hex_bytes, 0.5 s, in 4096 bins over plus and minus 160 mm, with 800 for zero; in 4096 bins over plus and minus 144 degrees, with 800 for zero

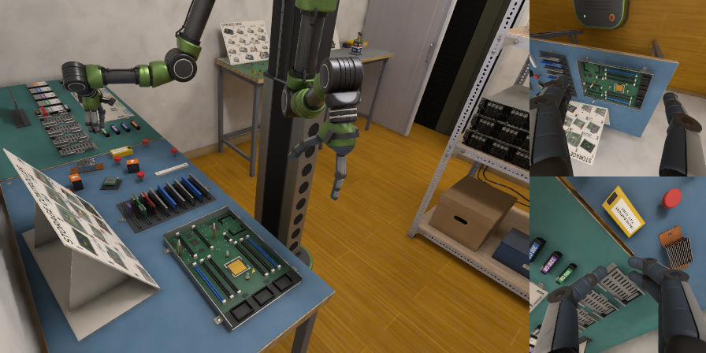R -597 595 1133, 0 100 4, 3 4 -100, 29, tips 0 -24 145, 12 22 146, -12 22 146. L 153 431 657, -31 95 7, 61 25 -75, 126, tips 0 75 145, 12 -74 147, -12 -74 147. Base. Camera 702, 4 57 82, 100 -7 0

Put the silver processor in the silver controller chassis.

8078047FB800800800C4B8008008008008008008008008007FF8097FE800800800000800800800800800800800800800961E6A821
